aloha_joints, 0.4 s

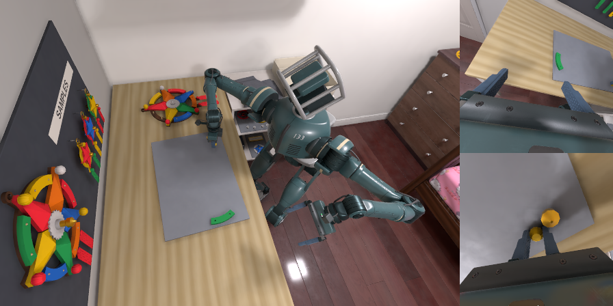R joints 75 85 -74 139 -90 91 103, 288 -304 24, -1 1 -100, -75 -66 0, 25. L joints 120 94 -94 128 -76 61 -169, 413 294 213, 63 -45 -64, -49 -86 13, 110. Torso joints 257. Base. Camera 834 329 1077, -43 -40 -81, -73 68 5
[2.093, 1.632, -1.634, 2.233, -1.330, 1.072, -2.943, 1.00, 1.304, 1.480, -1.294, 2.423, -1.564, 1.596, 1.793, 0.23, 0.257, 0.000, 0.000, 0.000]

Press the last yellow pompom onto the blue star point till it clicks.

[2.093, 1.632, -1.634, 2.233, -1.330, 1.072, -2.943, 1.00, 1.313, 1.480, -1.285, 2.423, -1.550, 1.607, 1.793, 0.00, 0.257, 0.000, 0.000, 0.000]
